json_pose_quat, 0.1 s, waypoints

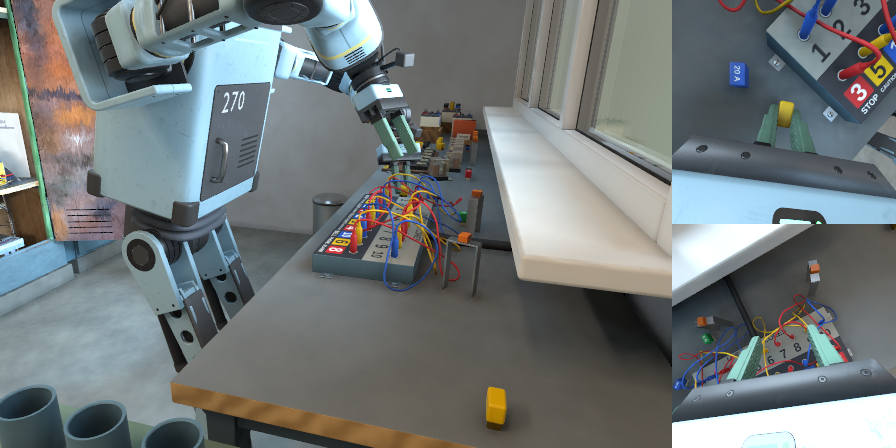R 455 -94 209, 51 -15 -85, -27 -96 1, 63. L 414 286 41, 22 -38 -90, -87 -50 0, 17. Base. Camera 559 -946 347, -25 92 -32, 96 26 2
{"right": {"position": [0.455, -0.094, 0.209], "rotation": [0.042, 0.953, -0.129, 0.271], "gripper": 0.063}, "left": {"position": [0.414, 0.286, 0.041], "rotation": [0.112, 0.844, -0.488, 0.194], "gripper": 0.017}, "base": [0.000, 0.000, 0.000]}

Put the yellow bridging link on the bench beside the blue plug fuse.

{"right": {"rotation": [0.042, 0.953, -0.130, 0.270]}, "left": {"position": [0.414, 0.286, 0.025], "rotation": [0.108, 0.842, -0.488, 0.202], "gripper": 0.014}, "base": [-0.001, 0.000, 0.000]}
